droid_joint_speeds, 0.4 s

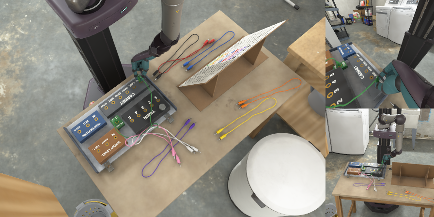R joints -33 72 5 113 -44 44 -117, 281 26 59, 35 -45 -82, -85 -52 -8, 0, tips 14 37 125, 16 58 127, 7 45 63, -10 43 56, -22 42 51. Torso joints 868. Base. Camera 845 -233 1149, -33 21 -92, 63 77 -5

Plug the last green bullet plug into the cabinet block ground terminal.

[0.01, -0.04, 0.01, 0.01, 0.01, 0.02, -0.02, 1.00, -0.001, -0.006, 0.002, 0.000, 0.003, 0.002, 0.000, 0.000, 0.000, 0.000, 0.000, 0.000, 0.000, 0.000, 0.000, 0.000, 0.000, 0.000, 0.000]
